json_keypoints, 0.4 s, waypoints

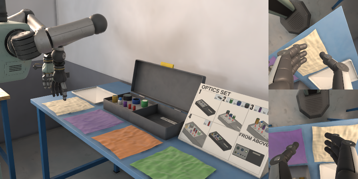R 318 -52 123, -1 0 -100, 8 100 0, 74, tips 0 -51 145, 23 40 146, 0 40 146, -23 40 146. L 357 149 131, 0 -1 -100, 64 77 -1, 36, tips 0 27 145, 23 -26 146, 0 -26 147, -23 -26 147. Base. Camera -426 -1441 647, 66 69 -30, 73 -69 2
{"right": {"points": [319.4, -52.4, 242.9, 314.4, -99.0, 122.8, 321.8, -5.3, 122.9], "thumb": [0.0, -51.3, 144.7], "index": [23.0, 40.3, 146.4], "middle": [0.0, 40.3, 146.4], "ring": [-23.0, 40.3, 146.4]}, "left": {"points": [358.0, 149.8, 250.8, 375.2, 170.0, 130.5, 339.7, 127.4, 131.0], "thumb": [0.0, 27.3, 144.9], "index": [23.0, -25.7, 146.4], "middle": [0.0, -25.9, 146.7], "ring": [-23.0, -25.6, 146.7]}, "base": [0.0, 0.0, 0.000]}

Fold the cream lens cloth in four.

{"right": {"points": [314.8, -40.9, 226.3, 310.9, -74.7, 106.3, 316.3, -6.4, 106.4], "thumb": [0.0, -36.1, 144.9], "index": [23.0, 28.3, 146.4], "middle": [0.0, 28.3, 146.4], "ring": [-23.0, 28.3, 146.4]}, "left": {"points": [346.6, 154.7, 233.6, 358.9, 178.2, 113.2, 333.2, 128.7, 113.9], "thumb": [0.0, 26.6, 144.8], "index": [23.0, -25.9, 146.3], "middle": [0.0, -25.7, 146.6], "ring": [-23.0, -24.9, 146.6]}, "base": [-0.1, 0.1, 0.000]}
